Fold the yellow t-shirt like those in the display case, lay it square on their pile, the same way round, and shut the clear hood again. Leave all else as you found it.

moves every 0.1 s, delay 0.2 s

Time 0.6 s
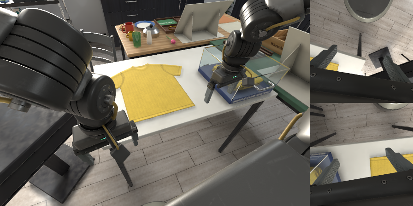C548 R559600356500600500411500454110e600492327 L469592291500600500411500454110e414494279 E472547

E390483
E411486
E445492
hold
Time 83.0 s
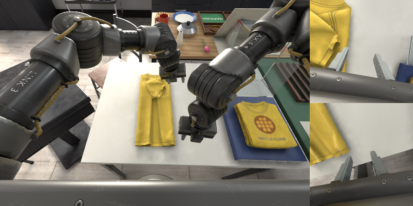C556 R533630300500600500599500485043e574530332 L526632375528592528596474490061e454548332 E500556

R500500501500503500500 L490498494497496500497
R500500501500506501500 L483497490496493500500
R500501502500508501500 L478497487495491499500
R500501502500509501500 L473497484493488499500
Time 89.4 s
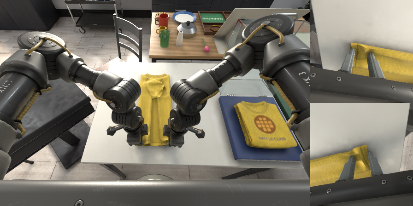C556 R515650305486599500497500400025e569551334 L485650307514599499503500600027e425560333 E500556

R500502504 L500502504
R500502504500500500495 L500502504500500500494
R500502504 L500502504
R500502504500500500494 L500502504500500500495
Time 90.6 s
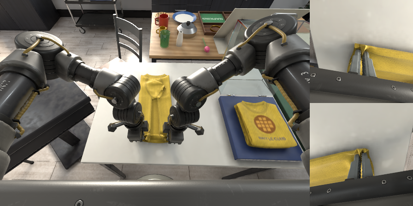C556 R515651308486599501498500400005e571551334 L485650310514599499503500600007e423560333 E500556

hold
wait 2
R500501502501500500500 L500500501
R500498502 L500498502
R500494502 L500494502501500500500
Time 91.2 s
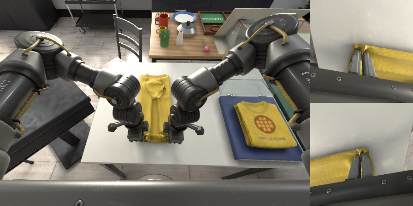C556 R515650308486599500497500400005e571551334 L485650310514599499503500600007e423560333 E500556

R500489502501500500500 L500490503502500500500
R500485503 L500485504502500500500
R500482505501500500500 L500482505
R500482508501500499500 L500482507501500500500
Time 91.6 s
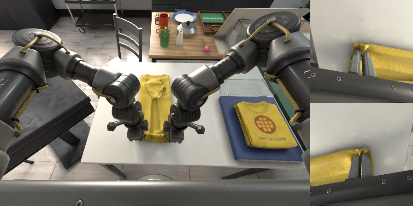C556 R515648309486599501497501400004e571549334 L485648310514599500503499600007e423558333 E500556

R500482510 L500483510
R500483512501500500500 L500483512502500500500
R500484514502500500500 L500483514
R500484516 L500484515
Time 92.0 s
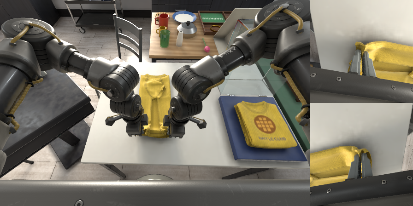C556 R515641312487599503497503400004e572542334 L485641313514599502503498600007e422551333 E500556

R500484517501500500500 L500485517501500500500
R500485519501500500500 L500485519502500500500
R500487520502500500500e504484497 L500486520
R500487522e504485497 L500487522502500500500
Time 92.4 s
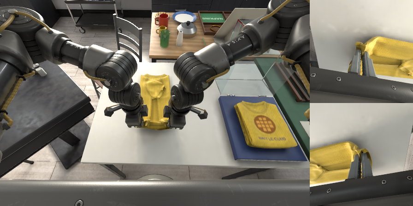C556 R515634318486599505497505400004e574535333 L485634320514599504503496600007e420545333 E500556

R500488523501500500500 L500488523
R500489524501500500500 L500489524
R500490525502500500500 L500490525501500500500e497490499
R500491527 L500491527502500500500e498490499
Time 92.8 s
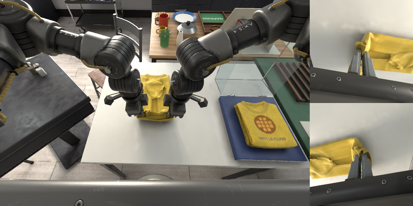C556 R515629326486599507497506400004e577530332 L485629328514599506503493600007e419540333 E500556

R500492527502500500500 L500492527502500500500e500492499
R500493528 L500493527502500500500
R500493528502500500500 L500494528502500500500
R500495528 L500496528502500500500
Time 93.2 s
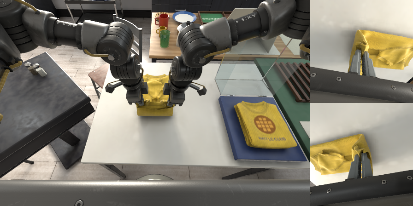C556 R515625338487599509498508400004e578527331 L485624340514599508503492600007e418537332 E500556

R500497529502500500500 L500496529
R500498529 L500497529502500500500
R500499529502500500500e494499501 L500499529
R500500529 L500500529502500500500
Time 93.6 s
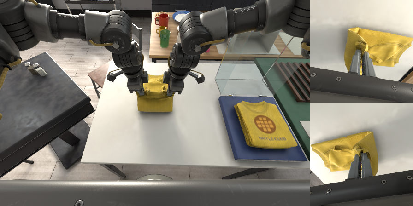C556 R515622350487599511498510401004e578527331 L485622352514599510503490599007e419536332 E500556

R500501529502501500500 L500501528
R501503527 L500503528502500500500
R501503527502500500500 L500504528502500500500
R500504527 L500505527502500500500
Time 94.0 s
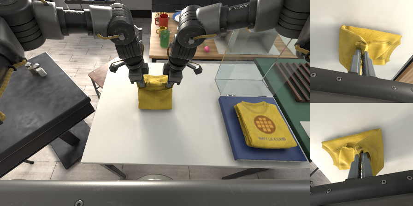C556 R515623363487598512497512401004e575528331 L485622364514598511503488599007e422536333 E500556

R500506526502500500500 L499505525502500500500
R500507524502500500500 L499506524502500500500
R500507523502500500500 L500507523502500500500
R500508522502500500500 L500508522502500500500
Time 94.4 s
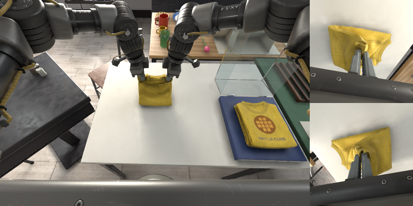C556 R515624373487598514497513401004e571531332 L485624374514598513503486599007e427538333 E500556

R500510521502500500500 L501509521e514506501
R501510520 L500510519502500500500e516506500
R500511518502500500500 L500511518
R500511516 L500511516502500500500
